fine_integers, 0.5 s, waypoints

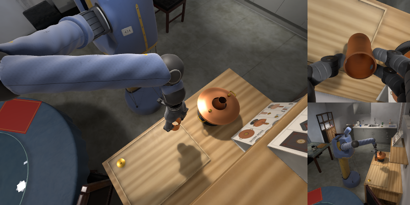R 744 -178 298, 10 3 -99, -24 97 0, 43, tips 0 -33 176, 15 33 178, -15 32 178. Base. Camera 869 -348 978, -37 20 -91, 61 79 -8
74363,-17846,29819,-3650,30145,194,4266,0,-3293,17599,1517,3264,17756,-1517,3180,17773,0,0,0

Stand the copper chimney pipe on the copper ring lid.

77456,-2107,35799,-3762,30180,267,2792,0,-2017,17248,1517,2287,17504,-1517,2226,17567,-2,0,-2
